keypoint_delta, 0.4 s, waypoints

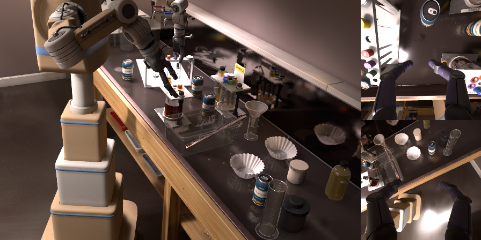R 20 573 1217, 54 82 17, 3 18 -98, 84, tips 0 -51 146, 0 50 146. L 44 821 2085, 2 100 4, 44 3 -90, 34, tips 0 25 146, 0 -25 147. Base. Camera 1059, 3 50 86, 100 -7 0

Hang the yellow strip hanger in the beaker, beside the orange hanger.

R500499501499500504499502496t500500500i500500500 L500512652543493516528496518t500500500i500500500 B500500500
